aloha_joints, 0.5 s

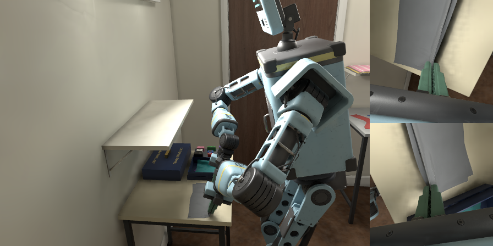R joints 77 18 -118 110 -151 67 26, 330 -26 27, 34 14 -93, 94 -5 33, 2. L joints 56 51 -94 121 -158 62 -3, 330 189 28, 35 -13 -93, -94 -5 -35, 2. Torso joints 500. Base. Camera 230 1091 751, 18 -92 -35, -98 -17 -8
[0.970, 0.895, -1.642, 2.105, -2.758, 1.086, -0.044, 0.02, 1.345, 0.316, -2.060, 1.913, -2.627, 1.163, 0.453, 0.02, 0.500, 0.000, 0.000, 0.000]

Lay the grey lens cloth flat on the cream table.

[0.957, 0.894, -1.647, 2.096, -2.766, 1.077, -0.041, 0.04, 1.330, 0.312, -2.063, 1.909, -2.636, 1.166, 0.461, 0.04, 0.500, 0.000, 0.000, 0.000]
